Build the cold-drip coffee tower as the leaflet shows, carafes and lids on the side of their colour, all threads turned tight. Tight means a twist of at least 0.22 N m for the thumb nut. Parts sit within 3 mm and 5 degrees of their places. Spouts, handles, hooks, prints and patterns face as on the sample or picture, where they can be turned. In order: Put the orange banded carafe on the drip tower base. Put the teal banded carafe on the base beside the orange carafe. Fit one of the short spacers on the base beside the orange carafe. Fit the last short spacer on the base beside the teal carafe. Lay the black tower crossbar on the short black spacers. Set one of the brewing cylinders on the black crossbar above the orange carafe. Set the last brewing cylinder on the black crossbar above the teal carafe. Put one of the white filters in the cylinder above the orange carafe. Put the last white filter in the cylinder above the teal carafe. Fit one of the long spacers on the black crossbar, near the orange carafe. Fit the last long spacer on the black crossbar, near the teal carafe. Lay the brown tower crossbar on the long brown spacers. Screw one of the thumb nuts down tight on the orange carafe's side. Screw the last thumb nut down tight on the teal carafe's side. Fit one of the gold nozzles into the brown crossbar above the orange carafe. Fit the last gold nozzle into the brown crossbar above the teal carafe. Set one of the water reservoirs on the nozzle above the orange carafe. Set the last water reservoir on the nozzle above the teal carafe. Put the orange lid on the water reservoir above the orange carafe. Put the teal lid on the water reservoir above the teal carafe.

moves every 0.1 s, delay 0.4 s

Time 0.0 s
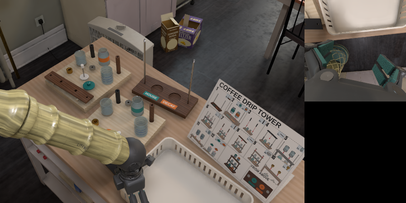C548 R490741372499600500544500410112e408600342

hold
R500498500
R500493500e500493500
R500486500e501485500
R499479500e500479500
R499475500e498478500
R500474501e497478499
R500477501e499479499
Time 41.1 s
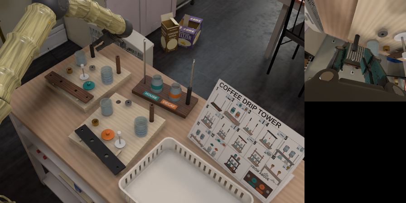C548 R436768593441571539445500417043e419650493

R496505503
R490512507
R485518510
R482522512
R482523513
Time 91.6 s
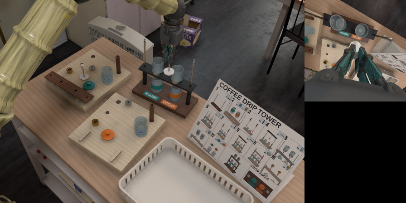C548 R524725521500600499585500447011e456602444

R500508501
R498505499500500500500
R499502499
hold
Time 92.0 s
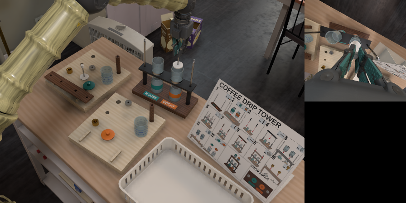C548 R533727531500600499585500447011e461614451

hold
hold
hold
hold
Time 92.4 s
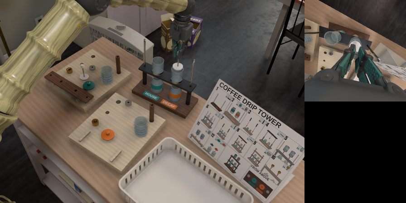C548 R533729531500600500585500448011e461616452

R499500500
R499502500
R499503500
R499504500
R499504500
R499504500
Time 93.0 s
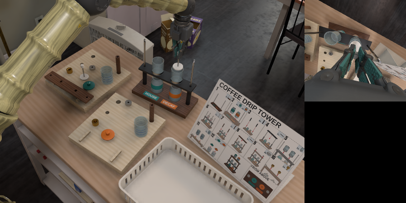C548 R533729531500600500585500447011e461616452

R499503500
R499504500
R499504500
hold
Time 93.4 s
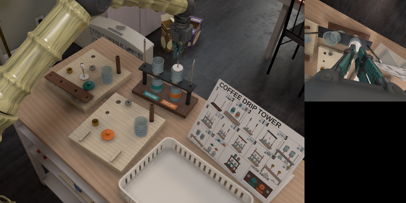C548 R533731531500600500585500447011e462617452

hold
hold
hold
R499502499
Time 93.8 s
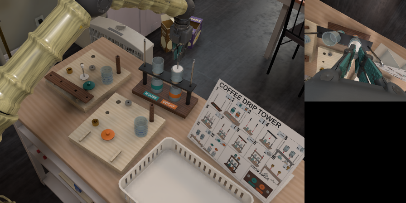C548 R532733531500600500585500447011e462618453

R499507500
R499517500
R500524500
R500525500
R499522500
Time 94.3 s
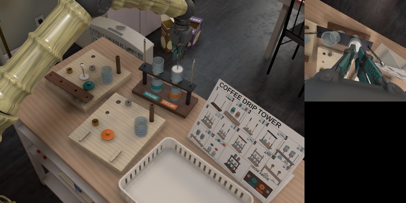C548 R532734531500600500585500447011e462618453

R499515500
R499509500
R498505500
R498503500
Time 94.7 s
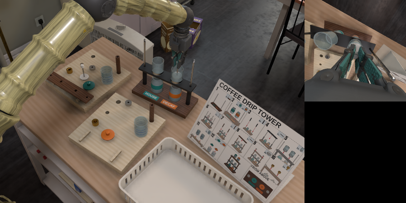C548 R533744531500600499585500447011e464623455

hold
hold
R500498500500500500516
hold
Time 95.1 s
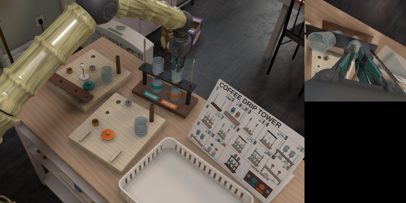C548 R532748531500600500585500447011e465626456

hold
hold
R499497500
R499493500
R498485500
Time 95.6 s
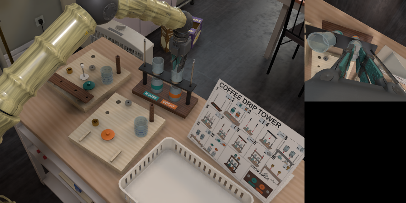C548 R533748531500600500585500447025e465626456

R496478498
R485475493
R471478487500500500507
R457489484
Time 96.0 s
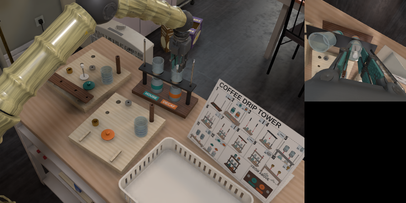C548 R533747531500600500585500447027e464625456

R448501486
R442509496
R440513506
R440514514500501500500
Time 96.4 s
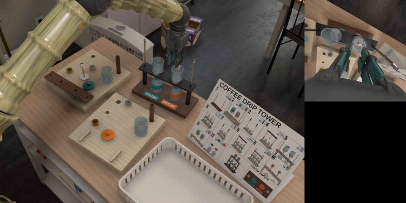C548 R526738528500600500585500447030e460615452

R441514518
R441514521
R443514522499501501500
R444515524
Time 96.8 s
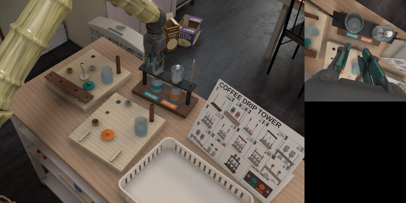C548 R503741526500600500585500447034e448604453

R444516525
R444515525
R445513525501501500500
R444514525
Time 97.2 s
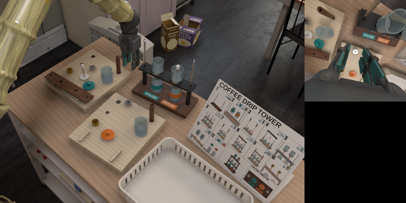C548 R477747534501600500584499446034e434603462

R445515525
R446515525
R448515524500501501500
R455516521
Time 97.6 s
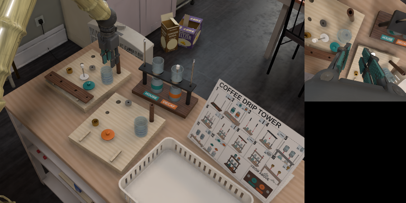C548 R453754544501600500584499445034e419607472

R464517516
R476517511
R486514506
R494509502
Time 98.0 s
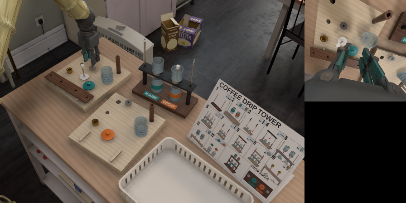C548 R429761555500600499583499445034e403612481

R498505500
R500501500
hold
hold
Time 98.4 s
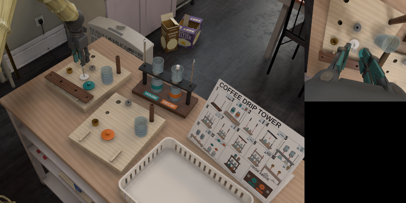C548 R417768560500600499583500444034e396618485

hold
R500504500
R500509500
R500515500
R500517500
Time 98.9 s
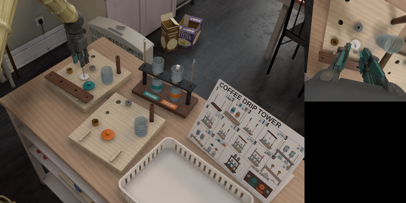C548 R417769560500600500583500444034e396619486

R500514500
R500507500500500499472
hold
hold
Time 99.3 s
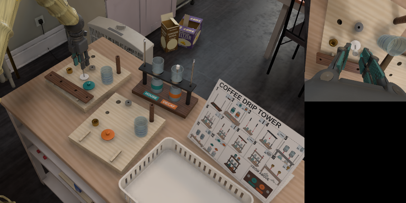C548 R417774560500600499583500444034e397622487

hold
hold
R500499500
hold
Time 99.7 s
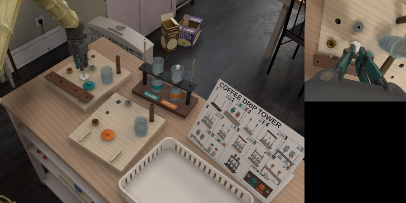C548 R417777560501600499583499444012e396625489

R499497500
R500493499
R502483498
R506471497
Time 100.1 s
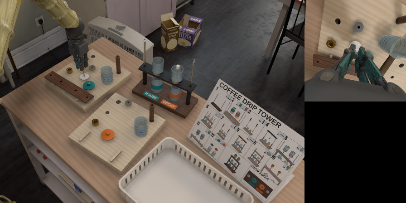C548 R417777560501600499583499444011e396625489

R516460494
R527454489
R539455483
R547460480500499501500
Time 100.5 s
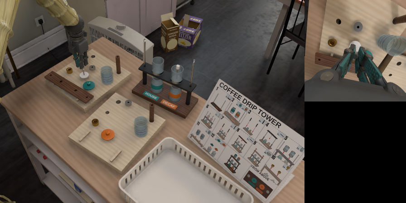C548 R418771560501600499583499444011e396622487

R551466479
R553470479
R554473478499499499500
R555475477
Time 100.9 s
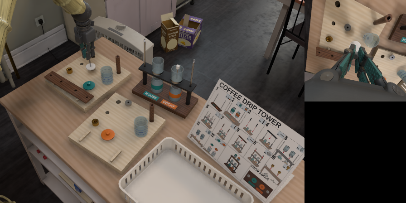C548 R431753554500600500583500445011e402609478

R556476479
R558477480500499500500
R559477484
R560477487
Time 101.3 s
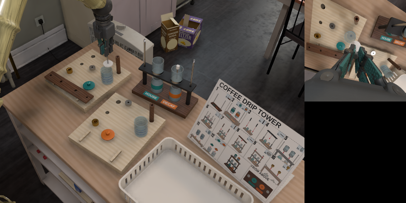C548 R455740545500600500584500446011e417600468

R559479496
R557482504500499499500
R551489514
R542497519
